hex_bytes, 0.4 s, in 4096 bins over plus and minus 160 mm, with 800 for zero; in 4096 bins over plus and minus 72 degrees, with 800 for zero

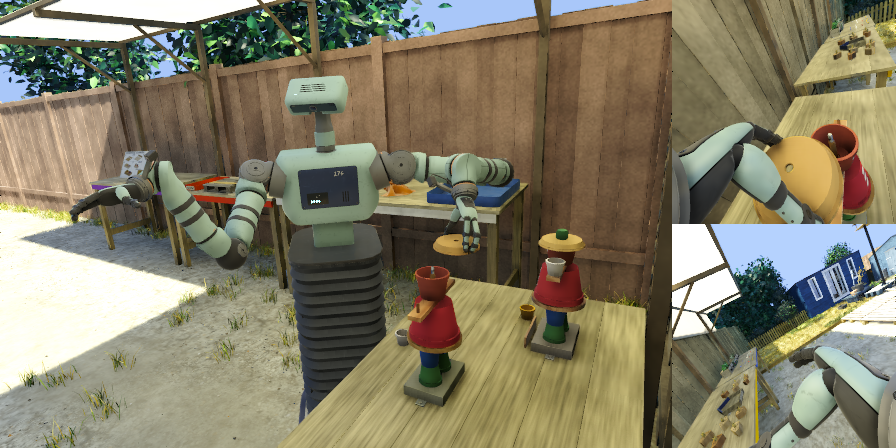R -499 188 889, 27 26 -93, -96 0 -28, 81, tips 13 -22 96, 18 100 98, 4 101 98. L 267 370 1026, -33 94 -8, -25 0 97, 81, tips 13 16 101, 17 -90 104, 3 -94 102. Base. Camera 728, -2 28 96, 100 8 0

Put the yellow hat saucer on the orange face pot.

7FC808801800800800000800800800800800800800800800B226C09CB8047C97E90008008008008008008008008008007FF801801
